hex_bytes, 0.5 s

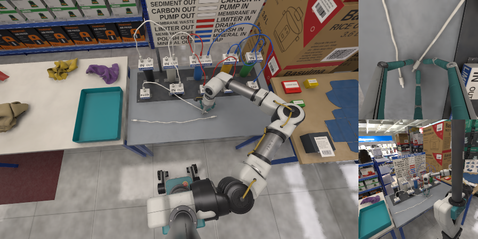R 175 967 442, 0 100 0, 43 0 90, 31, tips 0 -22 200, 19 11 199, -19 11 199. Base. Camera 1739, 0 93 36, 100 0 0

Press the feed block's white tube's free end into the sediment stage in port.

800800800800800800FBA8008658007BE7D180084F7D7800800800800
